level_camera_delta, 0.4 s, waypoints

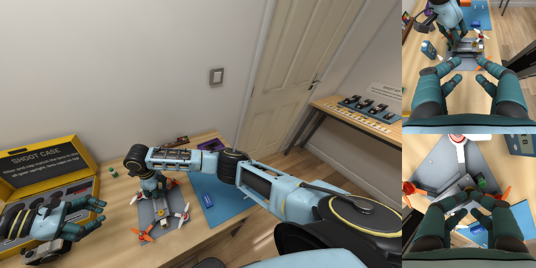R -179 565 267, 11 99 -3, 21 1 98, 3, tips 18 -10 131, 19 9 131, -19 10 131, -19 -11 131. L -318 467 145, 72 62 32, 41 0 -91, 26, tips 19 21 131, 19 -21 131, -19 -21 131, -19 21 131. Base. Camera 1456, 0 67 75, 100 0 0

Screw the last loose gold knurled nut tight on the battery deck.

R490507487498624497512t500500501i500511503m500501500r500500500 L500500500501500500499t500500500i500500500m500499500r500501500 B501500500
